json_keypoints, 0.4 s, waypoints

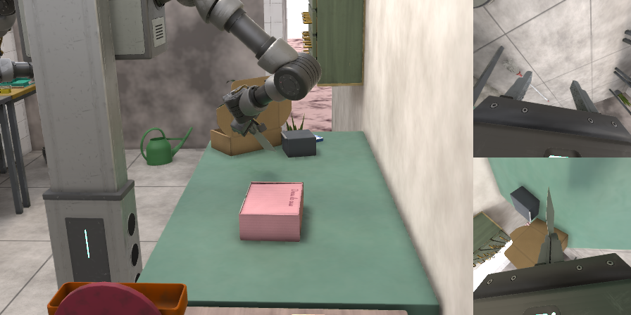R 380 -383 166, 76 -12 -64, -51 50 -70, 0. L 470 284 130, 34 7 -94, 53 81 25, 76. Base. Camera -1457 -602 654, 94 14 -30, 14 -99 -4
{"right": {"points": [289.0, -369.1, 242.4, 385.6, -388.4, 173.1, 375.3, -378.3, 159.0]}, "left": {"points": [429.2, 276.2, 242.7, 495.6, 323.6, 142.3, 445.0, 245.2, 118.1]}, "base": [0.0, 0.0, 0.000]}

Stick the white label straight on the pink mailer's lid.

{"right": {"points": [181.9, -321.1, 188.4, 294.9, -356.3, 166.6, 291.1, -351.0, 147.5]}, "left": {"points": [429.4, 277.3, 242.3, 495.8, 324.6, 141.9, 445.2, 246.2, 117.8]}, "base": [0.1, 0.0, 0.000]}
